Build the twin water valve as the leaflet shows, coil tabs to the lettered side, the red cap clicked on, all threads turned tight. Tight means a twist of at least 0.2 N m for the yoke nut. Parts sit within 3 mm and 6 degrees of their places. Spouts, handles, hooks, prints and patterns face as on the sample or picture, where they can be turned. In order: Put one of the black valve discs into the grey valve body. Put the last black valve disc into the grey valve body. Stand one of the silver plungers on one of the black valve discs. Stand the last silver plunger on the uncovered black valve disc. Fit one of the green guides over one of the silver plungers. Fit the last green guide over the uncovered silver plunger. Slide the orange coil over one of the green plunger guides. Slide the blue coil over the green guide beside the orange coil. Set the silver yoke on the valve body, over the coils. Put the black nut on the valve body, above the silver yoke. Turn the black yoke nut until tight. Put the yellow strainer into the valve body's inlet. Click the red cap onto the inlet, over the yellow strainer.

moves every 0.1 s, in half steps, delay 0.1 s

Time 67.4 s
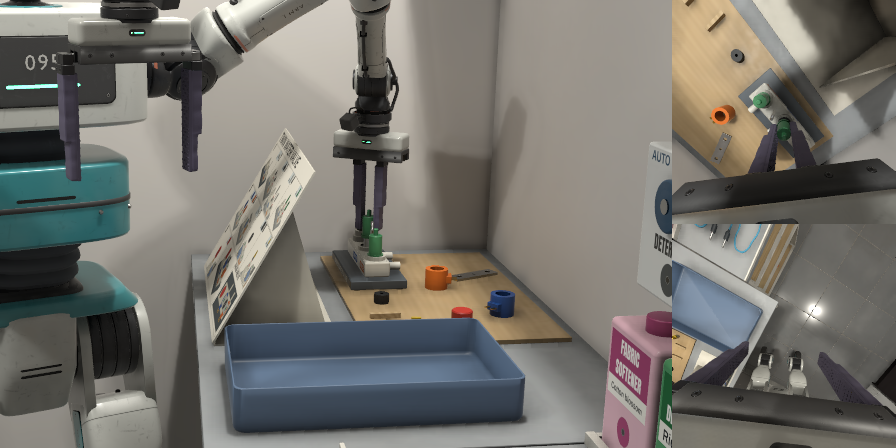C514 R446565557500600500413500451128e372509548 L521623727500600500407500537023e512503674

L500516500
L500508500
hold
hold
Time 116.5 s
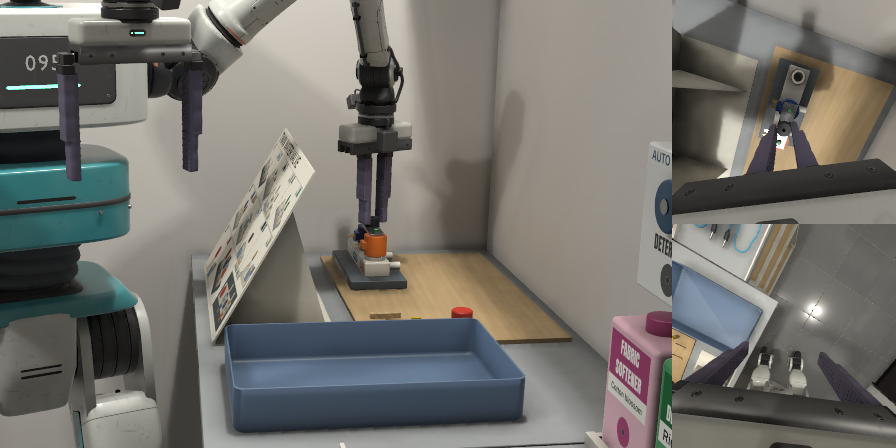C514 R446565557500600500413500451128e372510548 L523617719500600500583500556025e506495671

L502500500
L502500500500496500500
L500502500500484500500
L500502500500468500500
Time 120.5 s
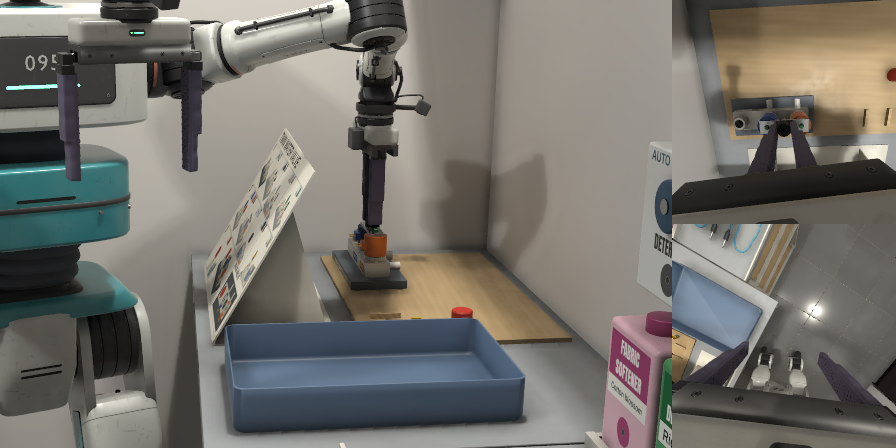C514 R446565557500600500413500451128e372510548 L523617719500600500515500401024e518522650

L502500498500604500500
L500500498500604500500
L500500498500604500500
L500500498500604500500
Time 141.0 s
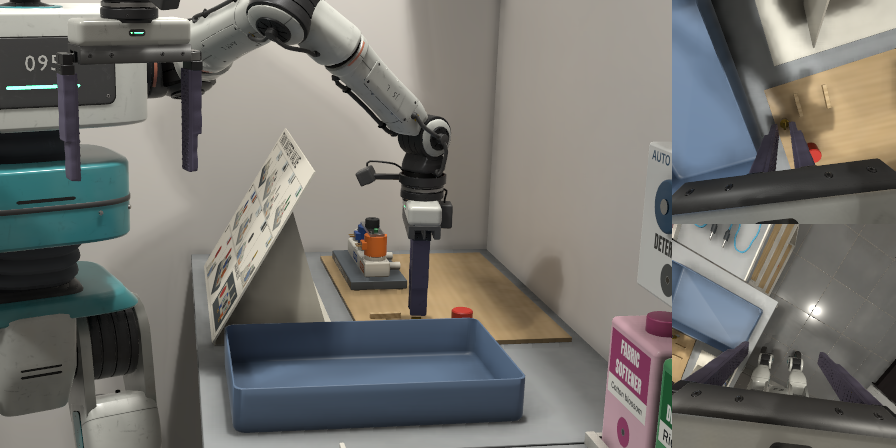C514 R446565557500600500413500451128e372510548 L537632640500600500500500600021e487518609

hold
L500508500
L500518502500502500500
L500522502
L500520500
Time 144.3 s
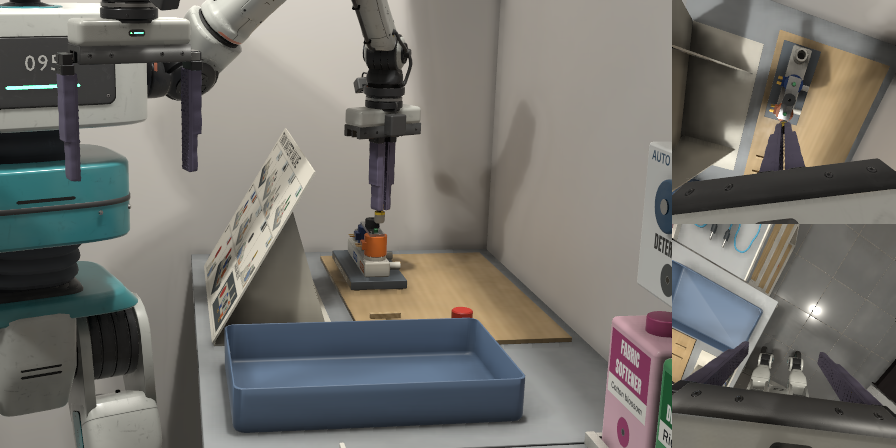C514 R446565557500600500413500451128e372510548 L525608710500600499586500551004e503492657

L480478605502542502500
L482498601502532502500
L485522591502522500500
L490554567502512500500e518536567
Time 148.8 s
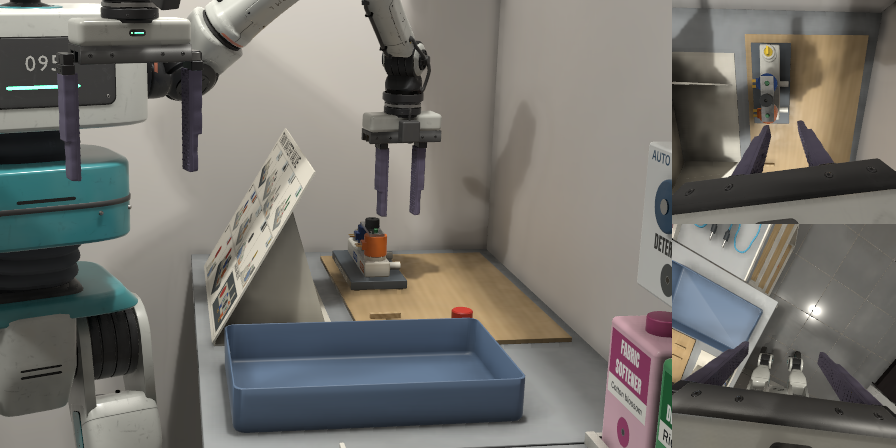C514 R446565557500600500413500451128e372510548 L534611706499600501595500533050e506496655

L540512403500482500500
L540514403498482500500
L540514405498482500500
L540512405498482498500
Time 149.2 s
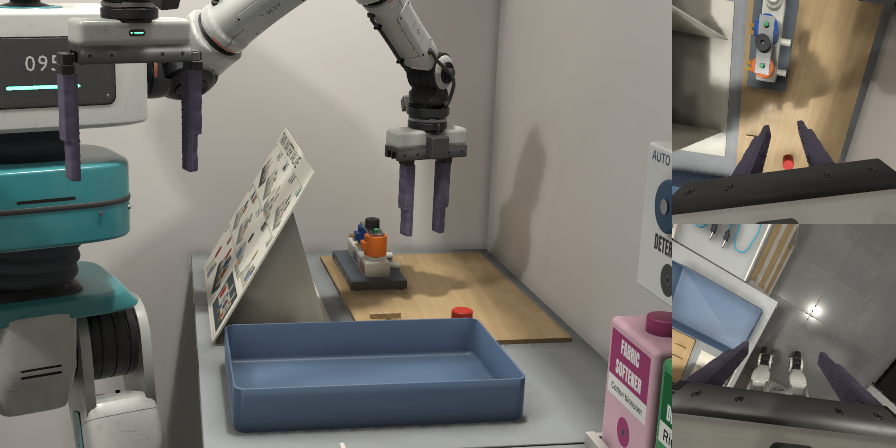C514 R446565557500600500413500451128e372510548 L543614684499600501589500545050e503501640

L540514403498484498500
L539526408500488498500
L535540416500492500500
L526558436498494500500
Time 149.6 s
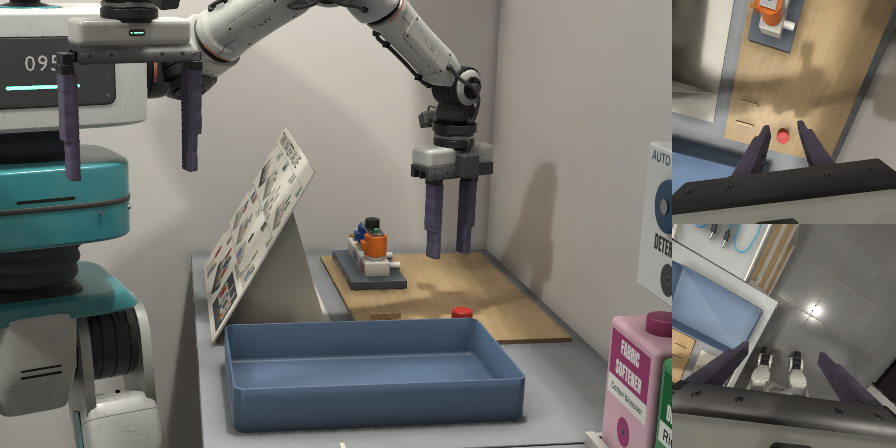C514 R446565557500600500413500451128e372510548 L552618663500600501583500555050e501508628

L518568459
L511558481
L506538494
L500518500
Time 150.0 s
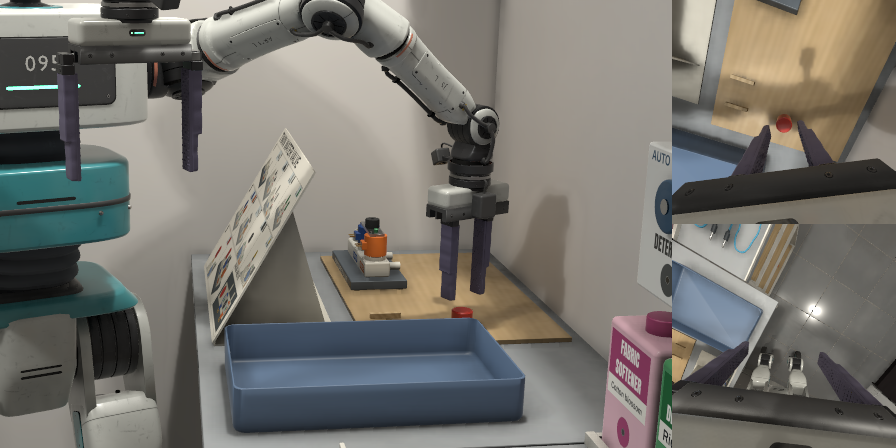C514 R446565557500600500413500451128e372510548 L556631653499600500582500558050e504518624

hold
L500500500
hold
hold
hold
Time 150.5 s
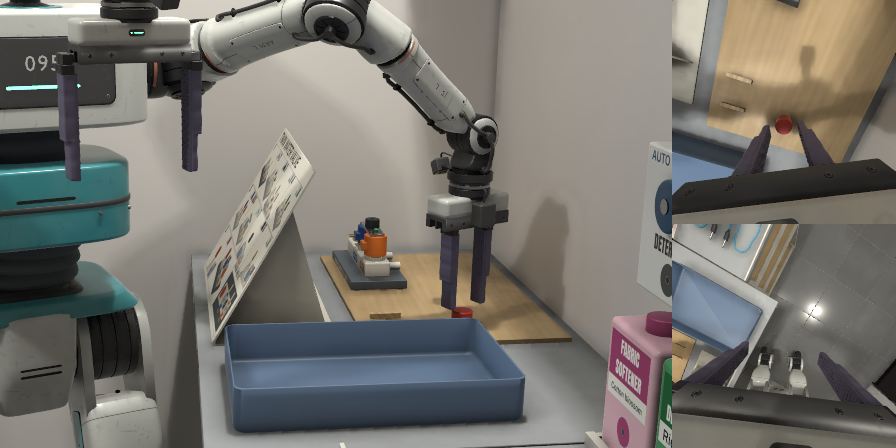C514 R446565557500600500413500451128e372510548 L556634653500600500582500558050e505519625

L500512500
L500526500
L500534500
L500530500
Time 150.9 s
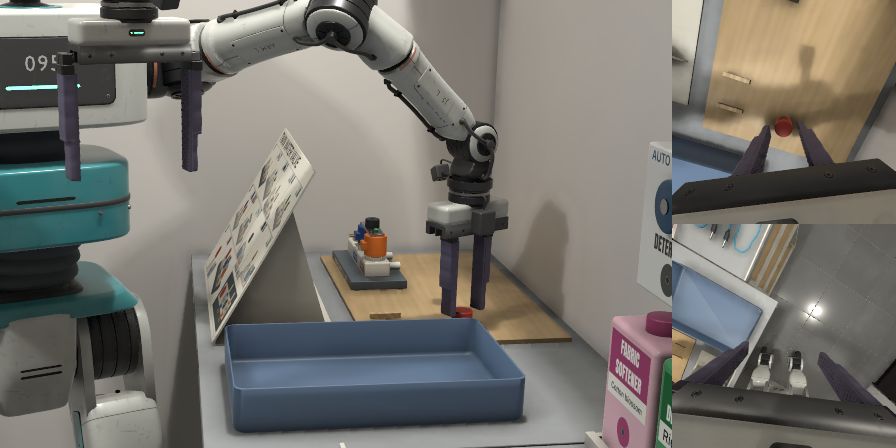C514 R446565557500600500413500451128e372510548 L556636653500600500582500558050e506521625

L500518500
L500506500500500498500
hold
L500498498500500500460
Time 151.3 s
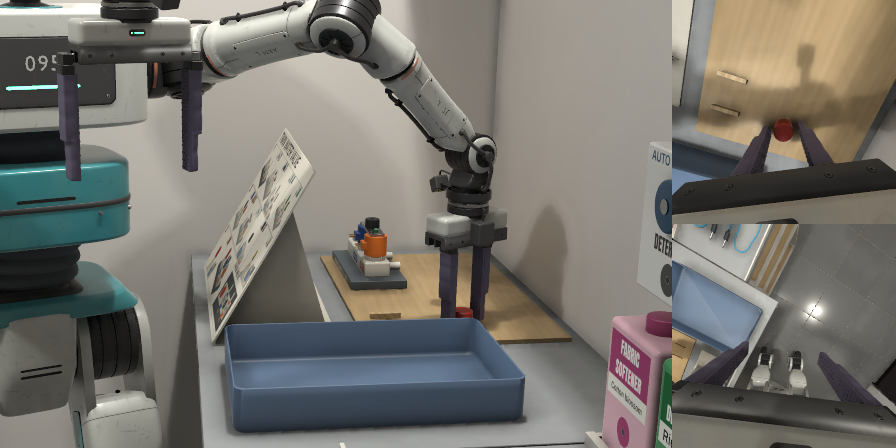C514 R446565557500600500413500451128e372510548 L556641653500600500582500558050e507524625

L500500498500500500460
L500500500500500500460
hold
hold
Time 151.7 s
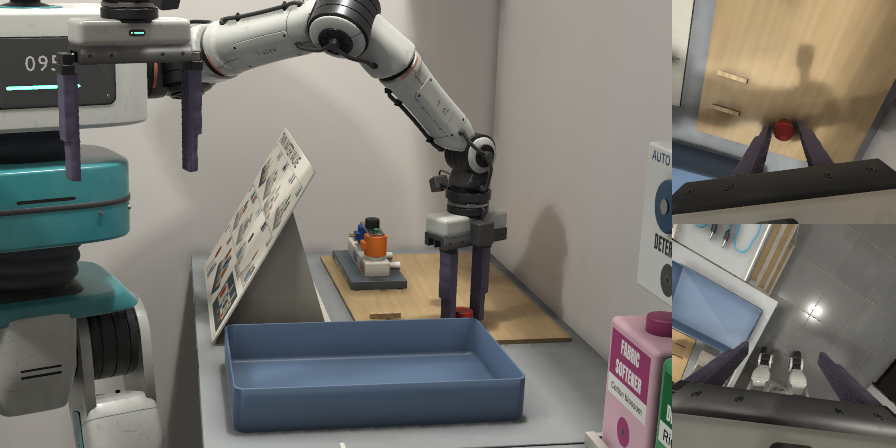C514 R446565557500600500413500451128e372510548 L556641653500600500582500558038e507523625

L500500500500500500467
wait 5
L500486500
L500466502
L495440512
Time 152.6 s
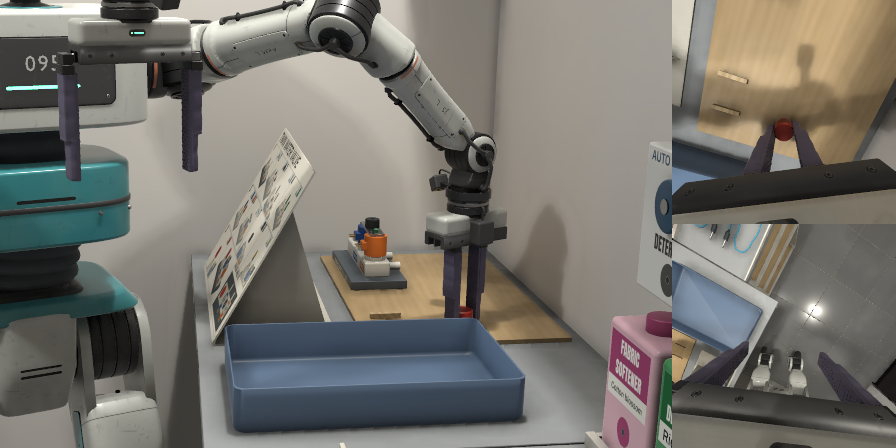C514 R446565557500600500413500451128e372510548 L556640653500600500582500558033e506523625

L488420529
L479418549
L472428570
L465448584500502502500
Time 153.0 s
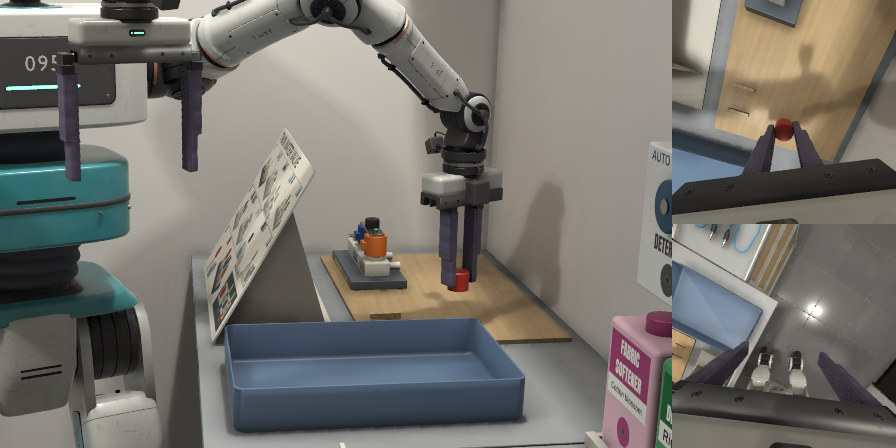C514 R446565557500600500413500451128e372510548 L554626657501600500582499558033e502511627

L462466596
L460476601502502502500
L458480601e511478547
L458480599502502500500e511482549
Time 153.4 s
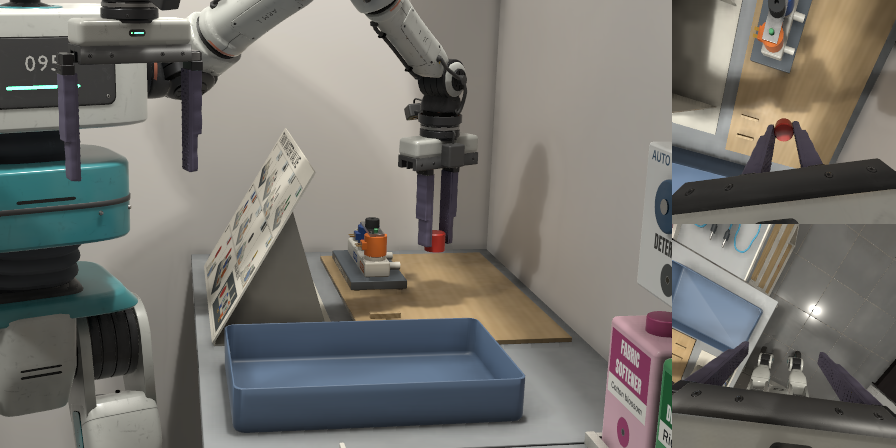C514 R446565557500600500413500451128e372510548 L545615679500600500583500556033e503502637

L458480599500502500500e511482555
L458480601
L460478601502502502500
L460478601
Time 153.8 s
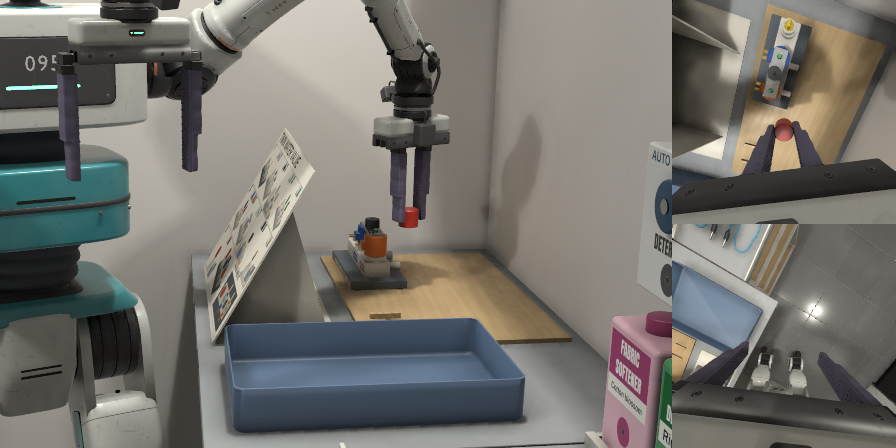C514 R446565557500600500413500451128e372510548 L536610701500600499583500555033e506498650

L460480599502502500500
L460482599500502500500
L460486601
L462506594
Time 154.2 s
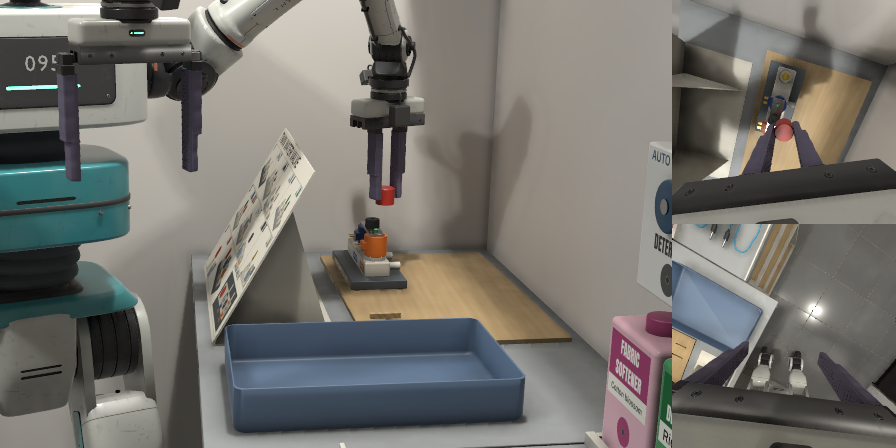C514 R446565557500600500413500451128e372510548 L527606723500600500584500554033e507496665

L465532584502502500500
L476562562
L486578537
L495566516
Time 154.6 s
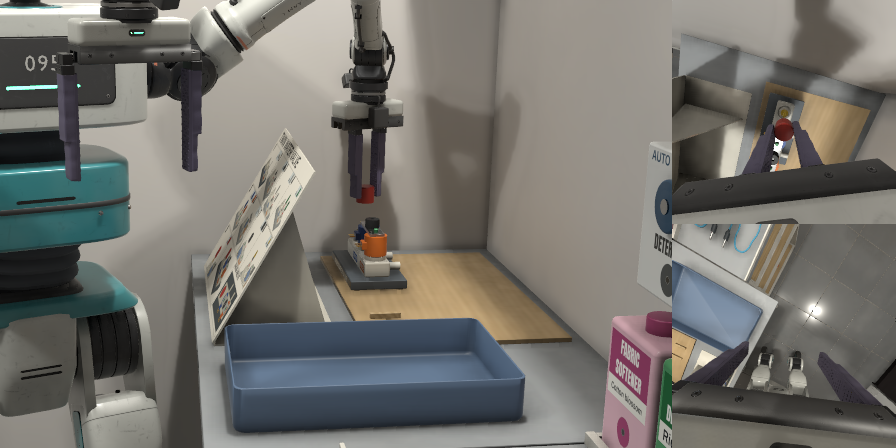C514 R446565557500600500413500451128e372510548 L520613741500600499585500553033e510501681

L498542504
L500518500
hold
L500500498
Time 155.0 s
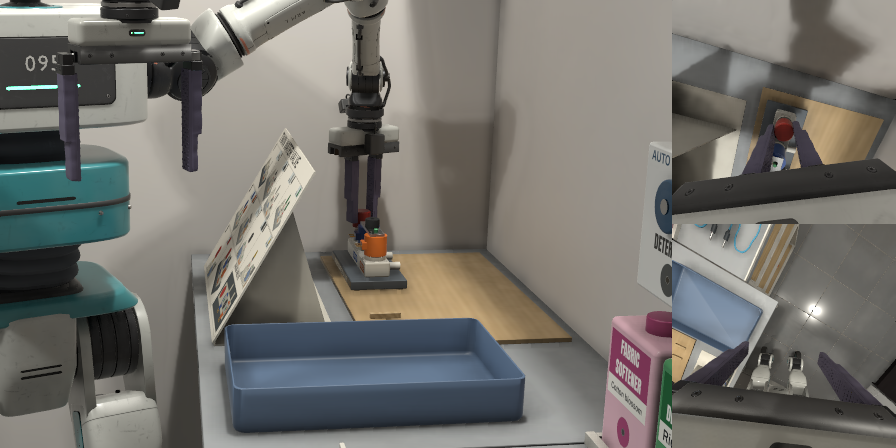C514 R446565557500600500413500451128e372510548 L519623744500600500585500553033e511506687

hold
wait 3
L504502500494500506500
L506506500491500513500
L504508502491500515500
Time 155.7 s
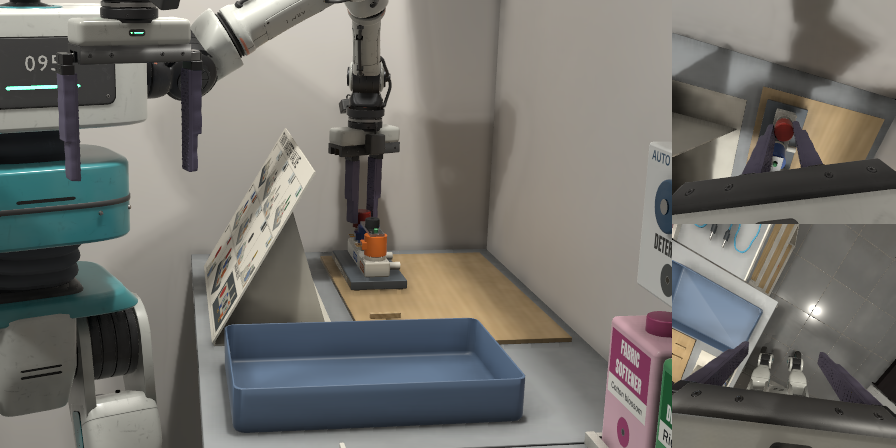C514 R446565557500600500413500451128e372510548 L519623743500600500585500553033e512507687

L502506502493498512500
L498502500496488508500
L496502498500478504500
L496502496504476500500
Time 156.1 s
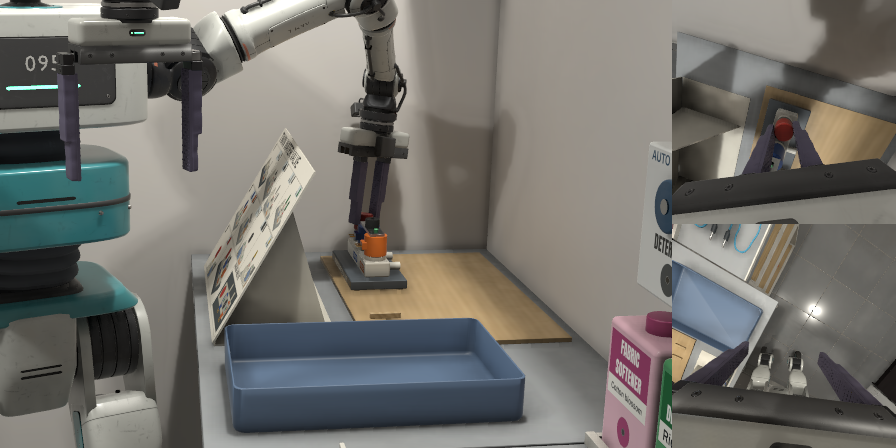C514 R446565557500600500413500451128e372510548 L519624743489599493582513556033e514513689

L496502496506474498500
L496500496508474494500
L496502496508474492500
L496502498507474490500
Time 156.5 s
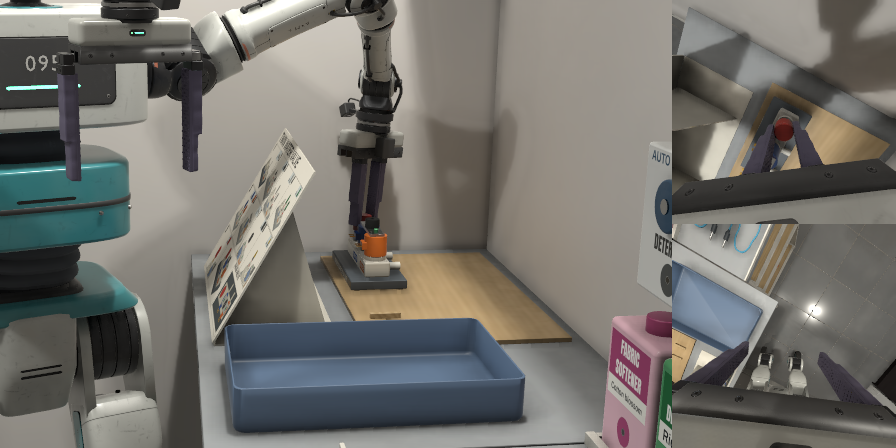C514 R446565557500600500413500451128e372510548 L519625743493600496570508571033e514512687

L498504498506476492500
L498502498504484496500
hold
hold
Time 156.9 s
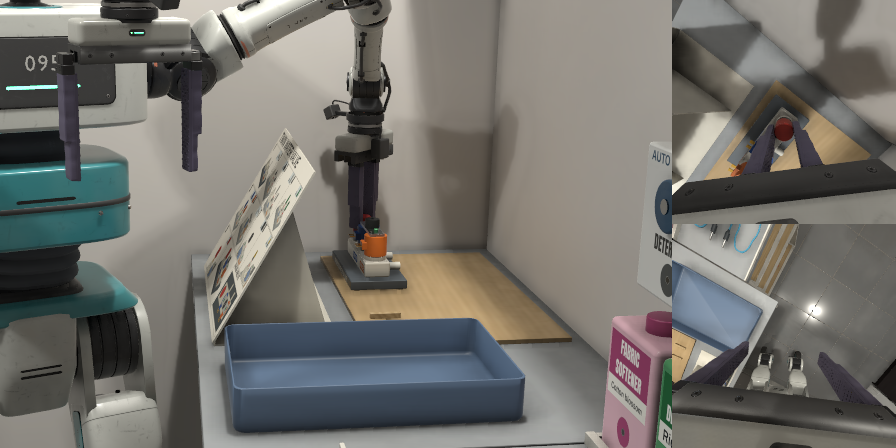C514 R446565557500600500413500451128e372510548 L519625743500600500557499582033e513509685

L498506500
L498512500
L500516500
L500516500
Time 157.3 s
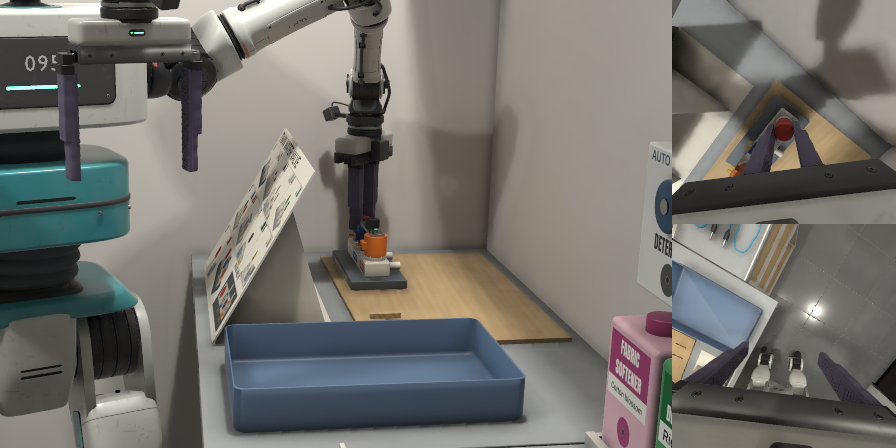C514 R446565557500600500413500451128e372510548 L519626743500600501557499582033e513510686

L500520498
L500524498
hold
L500520498
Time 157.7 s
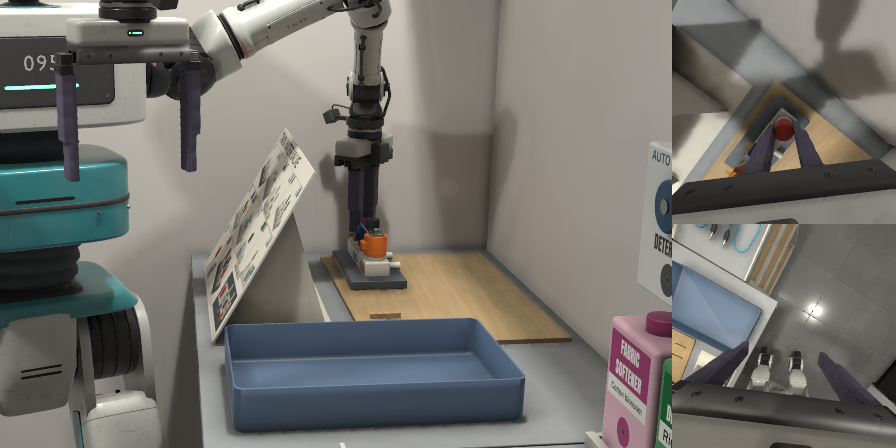C514 R446565557500600500413500451128e372510548 L519627743500600501557499582033e514511687

hold
hold
L500512498
L500508498
L500502498
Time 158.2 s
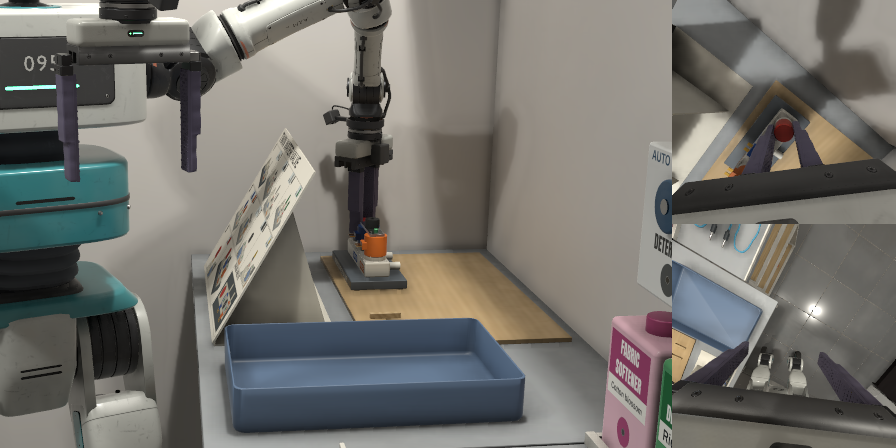C514 R446565557500600500413500451128e372510548 L519628743500600501557499582033e514511687

L500498498e502502498
L500496498e504504496
hold
hold
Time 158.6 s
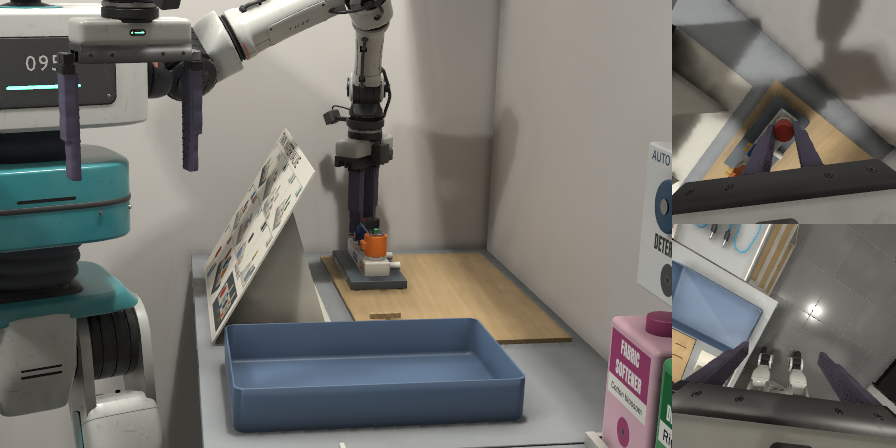C514 R446565557500600500413500451128e372510548 L519628743500600501557500582033e514511686

L500496498498500500510
L500496498498500500509
hold
hold
L500496500
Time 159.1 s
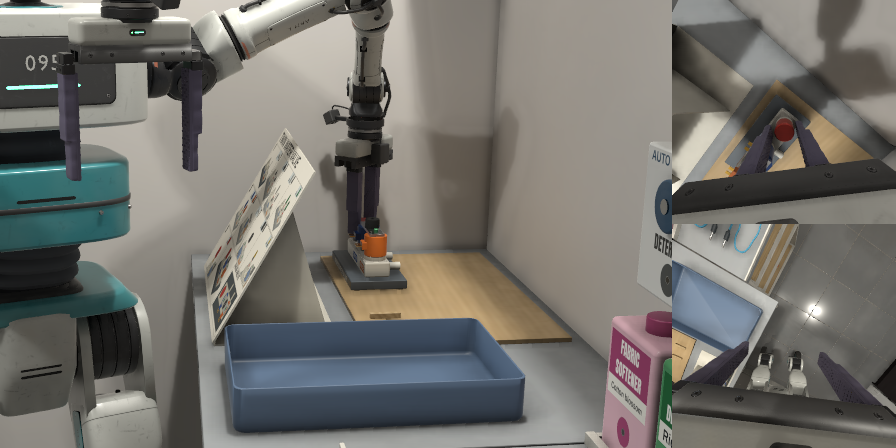C514 R446565557500600500413500451128e372509548 L519627743500600500557500582042e514511686

L500486502
L502470500500500500528
L508444502
L520428503
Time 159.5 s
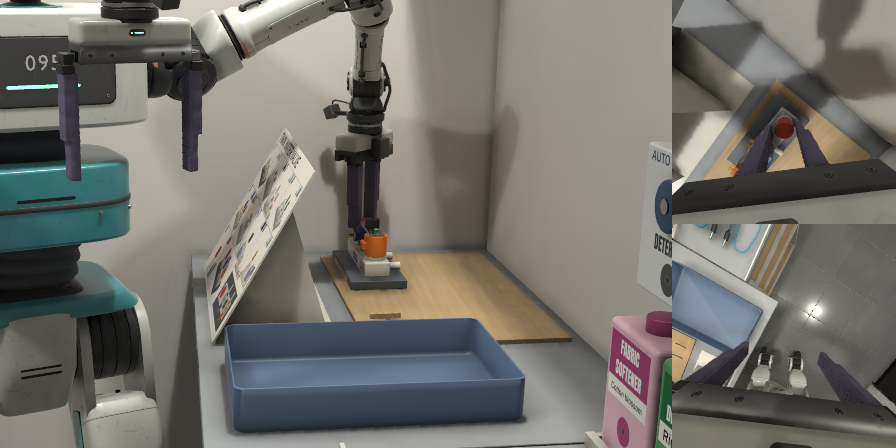C514 R446565557500600500413500451128e372510548 L519625743500600500557500582042e514509685

L548438505
L577456507
L595472510
L603480512
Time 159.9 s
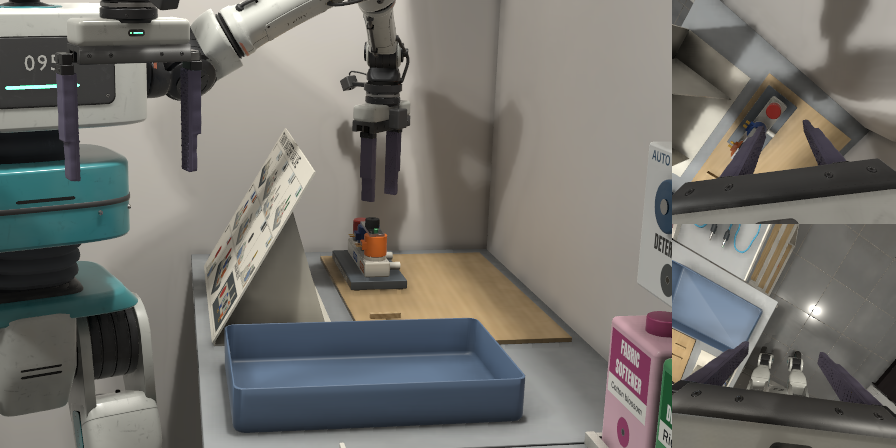C514 R446565557500600500413500451128e372510548 L529610744500600500557500582070e513507680

L601484512
L593484510
L567488508
L542494503
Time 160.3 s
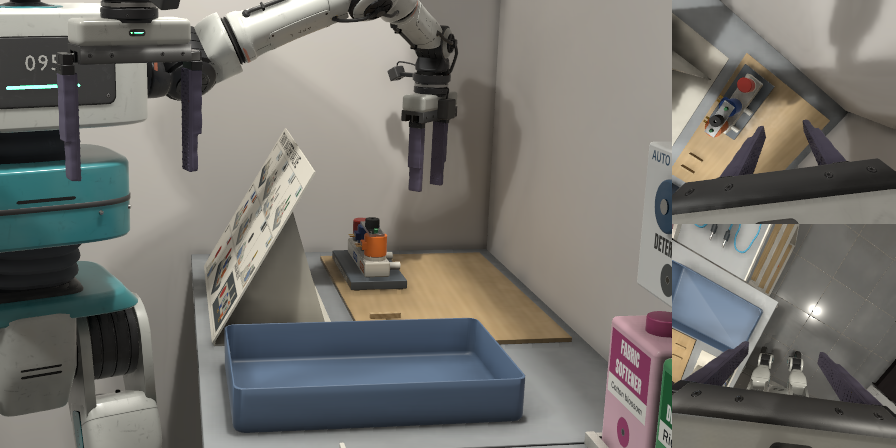C514 R446565557500600500413500451128e372510548 L551606747499600500557501582070e516515685

L520498503
hold
L502500500
hold
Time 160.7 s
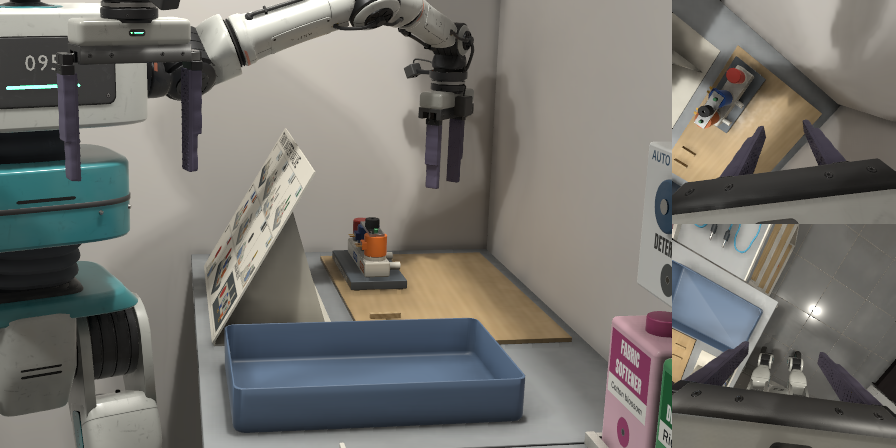C514 R446565557500600500413500451128e372510548 L556605747500600500557501582070e517518687

L500500500500502500540
L500500500500502500540
L500500500500500500540
L500500500500500500540
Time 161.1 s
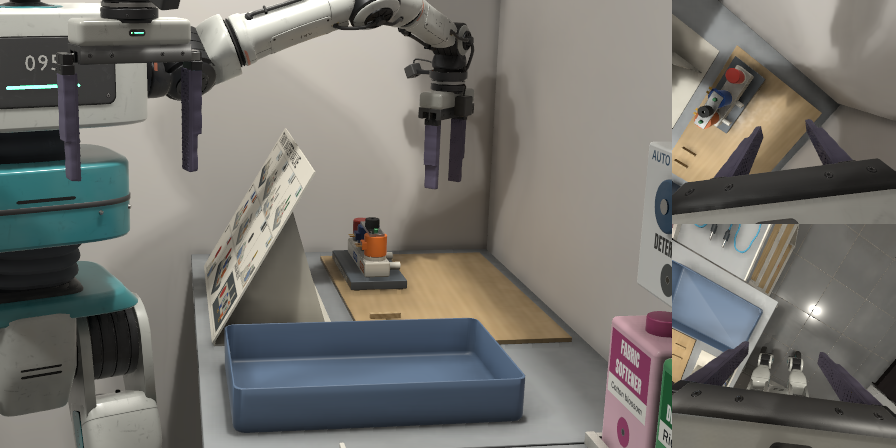C514 R446565557500600500413500451128e372510548 L557605747500600500557500582090e517518687

L500500500500500500527
hold
hold
hold
